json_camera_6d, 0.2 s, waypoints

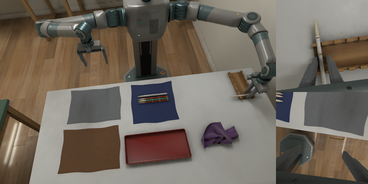R -274 -192 1134, 6 51 86, -99 12 -1, 128. L 737 14 1158, 6 51 86, -11 -85 51, 27. Base. Camera 1934, -6 -51 -86
{"right": {"position": [-0.274, -0.192, 1.134], "rotation": [0.108, 0.854, -0.509, -0.993, 0.122, -0.007], "gripper": 0.128}, "left": {"position": [0.737, 0.014, 1.158], "rotation": [-0.993, 0.121, -0.006, -0.107, -0.851, 0.514], "gripper": 0.027}, "base": [0.000, 0.000, 0.000]}

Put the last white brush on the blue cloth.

{"right": {"position": [-0.274, -0.192, 1.134], "rotation": [0.108, 0.854, -0.509, -0.993, 0.122, -0.007], "gripper": 0.128}, "left": {"position": [0.736, 0.014, 1.158], "rotation": [-0.993, 0.121, -0.006, -0.106, -0.851, 0.514], "gripper": 0.008}, "base": [0.000, 0.000, 0.000]}
